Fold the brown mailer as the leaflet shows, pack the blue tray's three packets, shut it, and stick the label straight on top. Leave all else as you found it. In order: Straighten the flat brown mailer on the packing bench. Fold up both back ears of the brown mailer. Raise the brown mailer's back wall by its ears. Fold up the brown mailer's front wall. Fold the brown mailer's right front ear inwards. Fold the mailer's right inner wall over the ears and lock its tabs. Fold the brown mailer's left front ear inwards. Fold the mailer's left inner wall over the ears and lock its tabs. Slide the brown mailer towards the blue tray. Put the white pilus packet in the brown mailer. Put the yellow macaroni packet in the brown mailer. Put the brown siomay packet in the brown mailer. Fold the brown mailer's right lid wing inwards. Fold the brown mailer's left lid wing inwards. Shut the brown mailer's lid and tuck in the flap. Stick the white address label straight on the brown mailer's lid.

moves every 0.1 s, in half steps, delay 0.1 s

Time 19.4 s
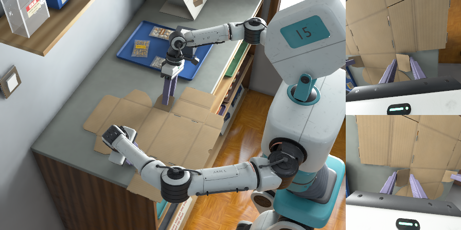C551 R490860563484592465461461416046e576793594 L460860496516592535461538416046e498783418

R476460447 L525458555505500497500
R473476442498500501500 L527476561
R471492438 L528494560e496488537
R473514442 L526514557
R477530449 L523528551
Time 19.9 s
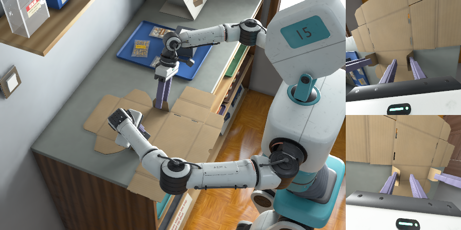C551 R484851548483591462462458418046e570790587 L466851510518591538462542417046e498779424

R483538463498500501500 L517538537502500499500
R489536477497500502500 L511538523503500498500
R496530489 L505528513504500500500
R498520497 L501520506
R499510498
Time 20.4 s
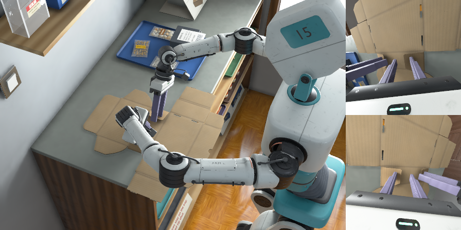C551 R480859539482590460462456418046e566794581 L470860519518590540463544418046e497784430

R500504500 L500504500
hold
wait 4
R499502503
hold
hold
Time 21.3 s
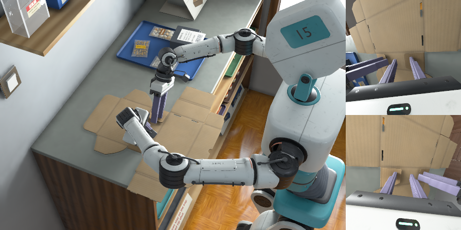C551 R480861539482590460462456418046e566795581 L471861520518590540462544419045e497784430

hold
R503488505506500499500 L498490497494500501500
R504478511513500495500 L496478493487500505500
R508476518519498489500 L495474487480500509500
R511480523522498487491 L491480477475500508492
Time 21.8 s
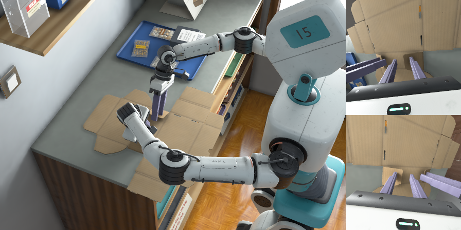C551 R480858541485593466461463416046e565793580 L470858518515593534461537416046e497782431

R514488531524500486500 L486488471472500507500
R517496537526500485488 L482494466470502508488
R518506543525498483500 L481504460470502508500
R519512544524498481500 L478512455472500507500
R518512538519500484500 L481514460477500504500
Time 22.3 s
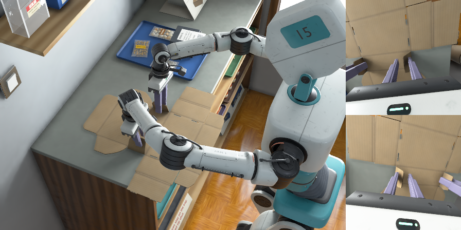C551 R485856551499599488459489410034e560786572 L466856509508599508459511410034e498775440

R513508527515500489466 L488510472483500503500
R507506517 L495506487
L498502497
R501502502502500499500
R500502500503500501500
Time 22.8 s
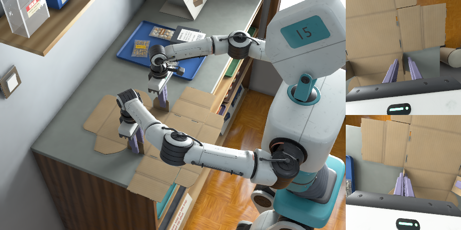C551 R487858556506600497458499409002e558786567 L463858504507600498459501409034e499775443

R503500501505500509500 L505498497499500498500
R504498500509500520500 L513496495e501488497
R508496498513500530500e545468580 L518494494499500498500
R510496497515500533500 L520492491498500497500
R513496495517500537500 L521496488497500495500
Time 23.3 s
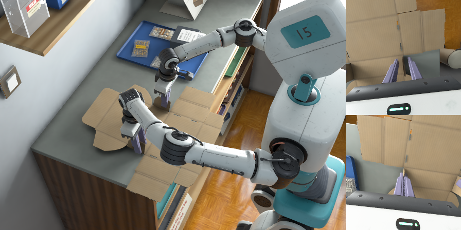C551 R488857556489599506458501409002e564782578 L466857503508600497459500409034e499773442

R515498494516498539500 L523498489498500497495
R515498494516498539500 L524500490498500497500
R516500491518498538500 L523504491498500497488
R514500492515498533500 L518508492500500496500
R510500494511500526500 L514506492500500496478
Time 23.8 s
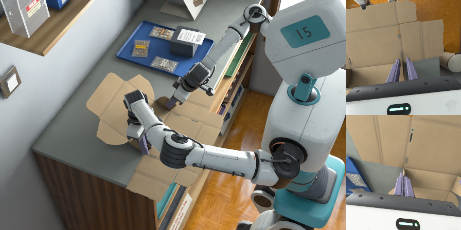C551 R492856554454586521458500409002e574775590 L473857500511599495459500409022e499772439

R505502497506500515500 L510504497
hold
R498502501502500503500 L502500499499500498500
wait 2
R498502501502500503528
hold
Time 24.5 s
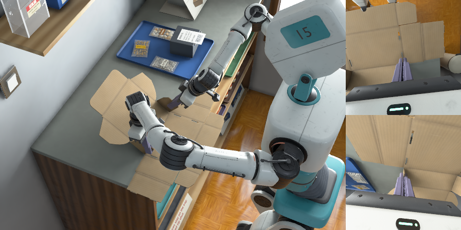C551 R493856553447582524459500409002e575775592 L474858499512599495458500409002e499772437

hold
hold
hold
hold
R505490497500500500505 L500502500503500505500
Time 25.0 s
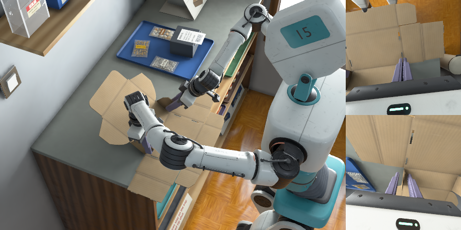C551 R493856553446581524459500409030e575775592 L474858499513599494459500409002e499772438

R518470492 L502504499504500511500
R536456481497504499500 L503506498509500520500
R551458468487516498500 L505508497512500528500
R555474459476530498503 L506510494514500531500
R550498455467540496500 L506512494514500531500
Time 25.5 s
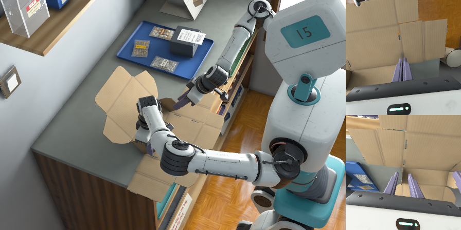C551 R502847548449583523451494413038e577771593 L475859498496600501459500409002e499769431

R547516454462544494500 L507512496514500531500
R544522453462544494500 L507514496514500531500e505498465
R543524454462546494504e497522502 L507514496513502530500e500516465
R542522452463546496500 L507514496513502530500e497530467
R541520451461544497500 L505514497514500531500e496534477
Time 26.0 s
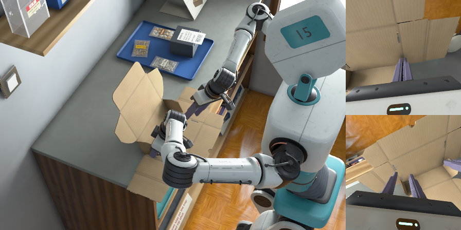C551 R515852535460591512420471447042e576776593 L477861497466593516458500409002e501767419

R542522452460544496500 L503516498514500531500e496532489
R542520452462546494504 L502514499512500528500e494532494
R541520451463546496500 L502512499510500522500e496530500
R541520451461544497500 L501512497507500517500
R542520452460544496500 L499512498505500513500
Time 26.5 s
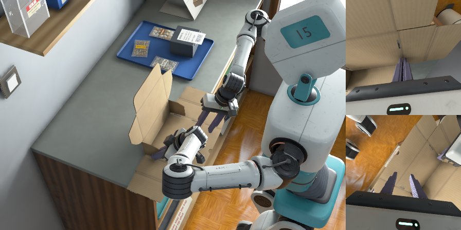C551 R526857521464593495407464498046e577785595 L478864497443578527458500409002e500775416

R535520454464542498500 L499518498503498510500
R523528456470538504500
R508534465479530512500
R488538479495514519500 L500516496501500502500
R478534490506504522500
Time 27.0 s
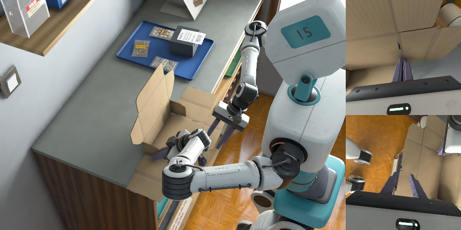C551 R533865510455588483415464538046e579799596 L478864498440575528458500409002e499777416

R485518495
R496504500
hold
hold
R490488503501502502500
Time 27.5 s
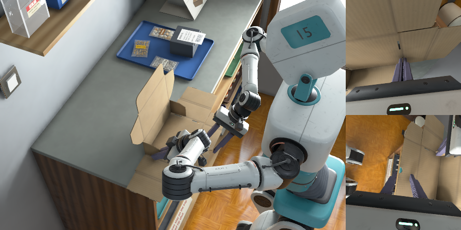C551 R530868510448584486418456537046e577804593 L478864498440575528458500409002e499777416

R481474507502502503497
R477454511498500501500
R471438517495500499500
R458442523490500494500e520456526
R448454526485500490479e525464527
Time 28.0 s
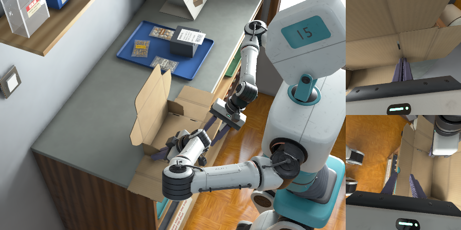C551 R527858512450585484417459538044e578798595 L478864497439574527460501408002e499777416

R450470525480498486500
R460486519478498483489
R472496512476498479500
R480502509477500476500
R486504508481502476500
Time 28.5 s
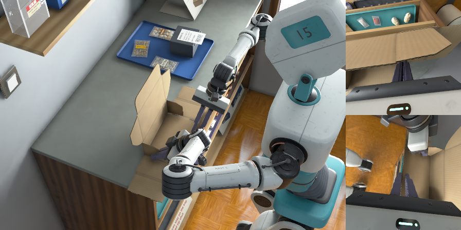C551 R518852516467588465411482542013e584794601 L478864497439574526460500408002e499777417

R491506508486502476487
R494504506489500477500 L504516500503506505500
R496504505490502478500 L503516498505506509500
R498504504495504487500 L502518496504504511500
L502518496505504513500
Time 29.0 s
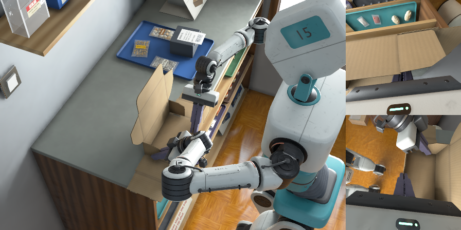C551 R516853517485588455409507542002e581797598 L478864498437571529458500409002e499778416

R500504504499502498500 L502518496506502515500e495504524
L501518495506502515500e495478542
Le498486532
R500504504499502498515 L502520496e499498522
R500504504500502500500 L504520500501500502500e498478540
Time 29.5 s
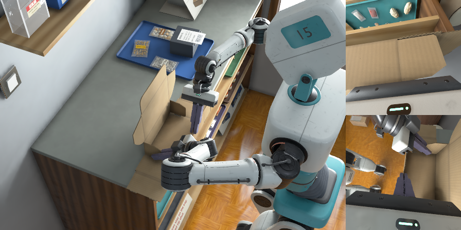C551 R516853517486588455410507542002e581797598 L478864498430563533457500410002e498776422

R502504503501500502532 L503518498502500503500e503458565
L501518497500500504500e504474554
R498502501501502502500 Le499500526
hold
hold
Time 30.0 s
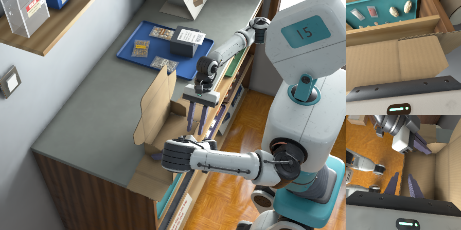C551 R517853517484588456410505543034e582797599 L478864498429561534457500410002e500767431

hold
hold
hold
R497502499
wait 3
R505476509
R517452518502502499488
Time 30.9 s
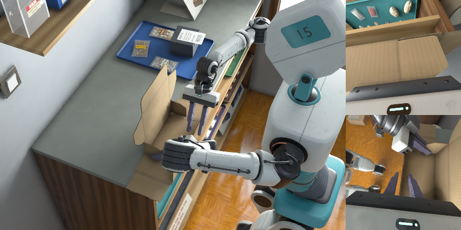C551 R517853517484588456410505543034e582796599 L478864498429561534457500410002e500767431

R546452531512504497500
R572468544524502493480
R582496554530500492500
R579526560528500493500e536476523
R562552566518500494500e550504531
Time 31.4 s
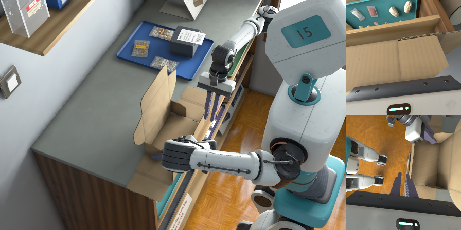C551 R531844526486594470411501545014e589787604 L478864498429561534457500410002e500767431

R538568568505500497518e563524533
R511560563
R487538549501498497540
R469520525501498497540
R459508501502500499540
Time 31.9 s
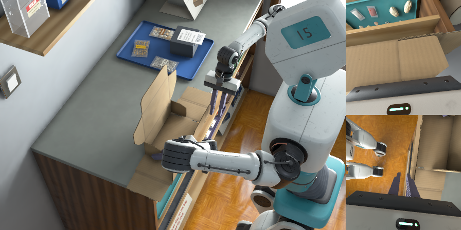C551 R538858543488597477411500545031e601791611 L478864498429561534457500410002e500767431

R451502471500502500536
R445500449500500500503
R451500441
R460500447499500503460
R469500458499500503460
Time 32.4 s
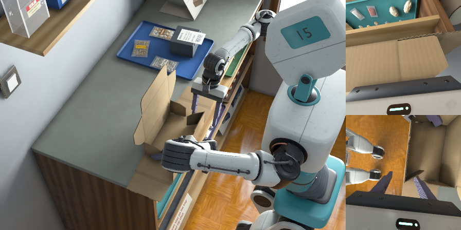C551 R526859534489597477411500545077e587792603 L478864498428561534458500409002e500768431

R478500467498500501460
R490500471500500500464
R498502478
R502502487
L499518494
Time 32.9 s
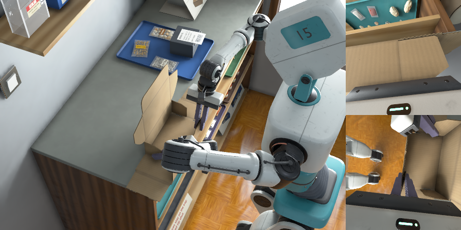C551 R522859526488597478411499545011e580792598 L478864498429561535456500410002e500768431

hold
R502502496497498499500
hold
hold
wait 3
R495498499499498498529
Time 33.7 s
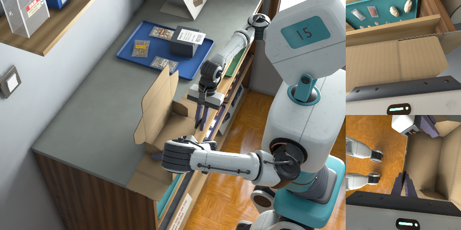C551 R522859526487597478411499546011e580792598 L478864498429561535456500410002e500768431

R492490502499498498520
R493458504
R501428506498498501511
R513430518503488510500
R520452530510474517481
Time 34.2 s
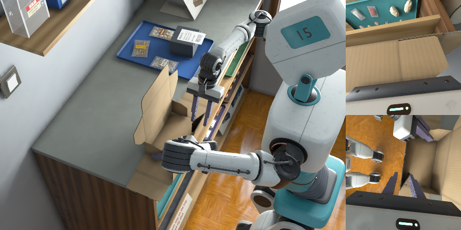C551 R522850527487597477410499544040e580788598 L478864498428561535457500410002e500768431

R524486537514464524500e548486534
R524512541515458530495e560502539
R526522540516456532500e572512544
R528524539516456532495
R525524539516456532500
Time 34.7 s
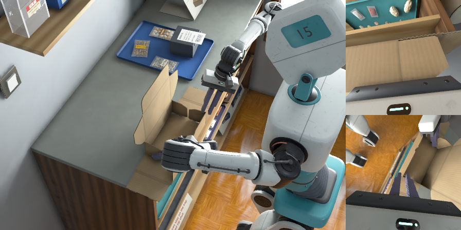C551 R528846537470594482405471511016e595786608 L478864498428561535457500410002e499768432

R525522539515456530497
R527522538515458530500
R528522537516458532493
R527520535516456532500
R527520535518456531500
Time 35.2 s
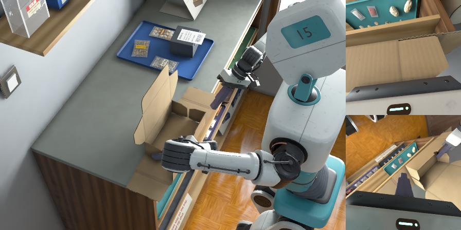C551 R537853548448582478426444463000e622792616 L478864498428561535457500410002e499768431

R527522535518456531500
R527528535516458532500
R519552528512466525500
R509580520509478516500
R498588513505488509500
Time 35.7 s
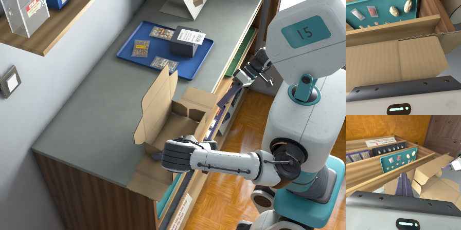C551 R544860556437571469460436435000e649793614 L478864498428561535457500410002e499768431

R489578509
R475550512e462514506
R467518515
R476482510
R491454501
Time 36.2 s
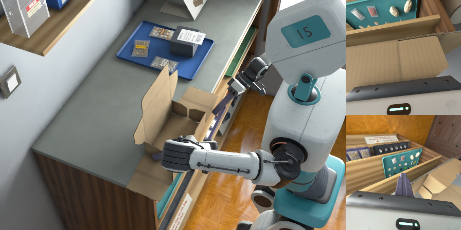C551 R539876560436569467466435432000e642798615 L478864498428561534457500410002e499768432

R493434492497500499500
R491428484494500501500
R491426480489498502500
R490426478488494500500
R481424483487490498500
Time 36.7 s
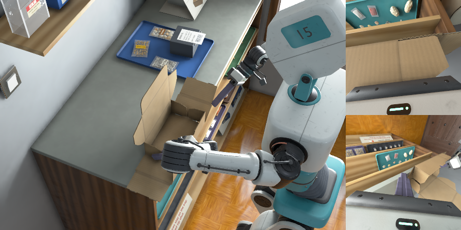C551 R538860557436567464466433434000e645793615 L478863498428561535457501410002e499768431

R471428489485488495510
R457436490483484491508
R446444487481480488515
R439454480482476485500e405492505
R436462475484474484500e392490498
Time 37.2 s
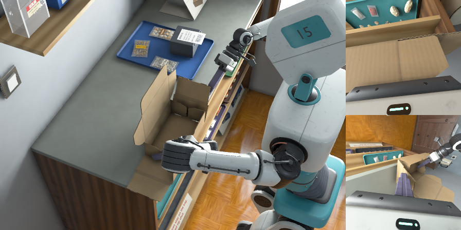C551 R527840553449565444470425440003e635789616 L478863498428561534458501409002e499768431

R442472476486478485500
R453482479490484487500
R471492487
R491498496499498498500
R498502501
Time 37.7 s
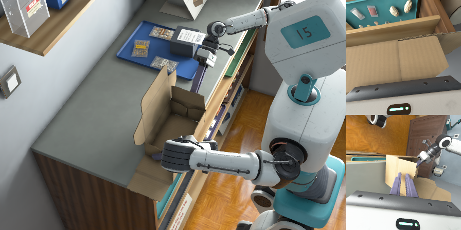C551 R516834548466564432471423443015e611788614 L478864498428561534458501409002e499768432

hold
hold
hold
R486506504502504503516
R471510506504506507537
R453518502508512509500
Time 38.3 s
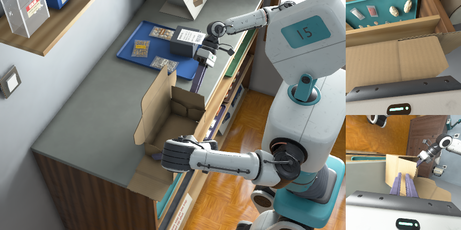C551 R515835549464564432472423442015e611789614 L478864498428561534458500409002e499768432

R442526499514518512540
R440532493524522514537
R446536490533526513521
R456538489538524510500
R466536494540520509500
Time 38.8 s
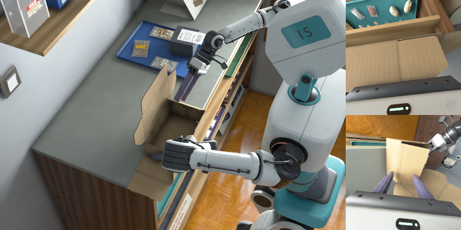C551 R501842548447570452469431434070e604784612 L478863498428561534458500409002e499768432

R474536499541518506500
R480534502542516505492
R486532504545514506500e436482459
R487528505545514506484
R492526507545512509500
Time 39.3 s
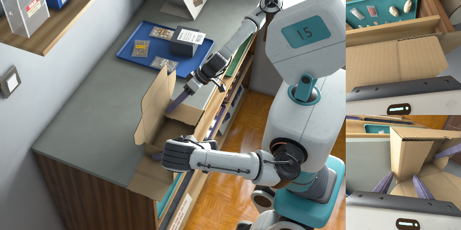C551 R496851547438577490462459417070e589774603 L478864498428561534458500409002e499768432

R496526505543508510481
R498530504543504510500
R498534501539502512490
R499536505531502510500
R498530501520500507500
